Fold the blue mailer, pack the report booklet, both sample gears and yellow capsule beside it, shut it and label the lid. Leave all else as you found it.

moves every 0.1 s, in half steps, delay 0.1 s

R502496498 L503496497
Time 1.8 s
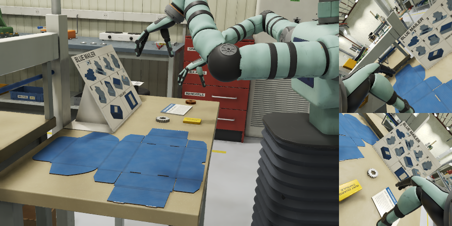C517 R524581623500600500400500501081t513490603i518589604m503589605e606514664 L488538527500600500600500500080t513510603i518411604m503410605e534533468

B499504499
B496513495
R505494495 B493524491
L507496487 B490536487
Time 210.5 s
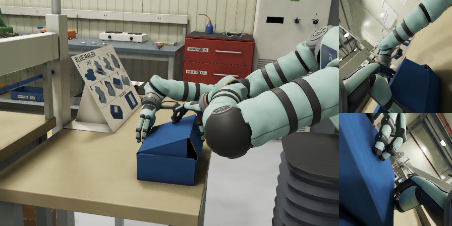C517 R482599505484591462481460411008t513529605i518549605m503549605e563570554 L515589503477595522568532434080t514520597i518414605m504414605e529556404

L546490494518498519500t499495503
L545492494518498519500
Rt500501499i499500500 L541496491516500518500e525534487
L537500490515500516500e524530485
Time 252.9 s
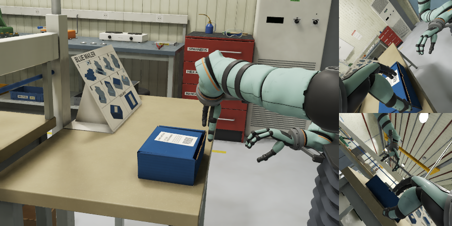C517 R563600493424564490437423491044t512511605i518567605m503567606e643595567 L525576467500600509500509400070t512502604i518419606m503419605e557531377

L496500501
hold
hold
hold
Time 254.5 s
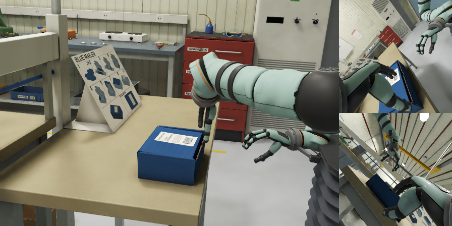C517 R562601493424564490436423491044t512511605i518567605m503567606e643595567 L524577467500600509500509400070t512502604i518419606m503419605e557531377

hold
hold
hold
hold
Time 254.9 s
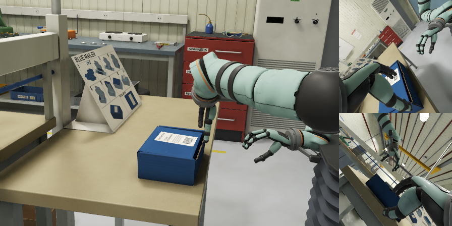C517 R562601493424564490436423491044t512511605i518567605m503567606e643595567 L524577467500600509500509400070t512502604i518419606m503419605e557531377

done
